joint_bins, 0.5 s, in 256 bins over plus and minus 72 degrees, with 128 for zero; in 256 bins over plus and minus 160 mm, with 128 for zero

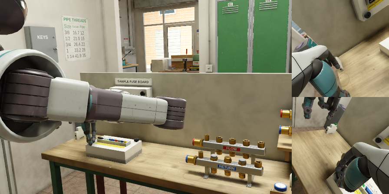R joints 92 28 -88 117 41 -76 66, 606 105 963, -1 -1 -100, 90 44 -1, 14, tips 15 39 153, 34 71 153, 9 76 155. L joints 115 72 -106 122 53 -58 62, 651 326 1020, 0 0 -100, -100 0 0, 50, tips 21 -9 153, 22 -106 155, 9 -54 93. Torso joints 504. Base. Camera -388 -790 1421, 86 48 -19, 48 -88 -5

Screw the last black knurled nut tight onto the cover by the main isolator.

128 128 128 128 128 128 128 52 129 121 128 128 135 128 128 134 128 128 128 128 128 128 128 128 109 128 128 128 128 128 128 128 128 128 128 128 128 128
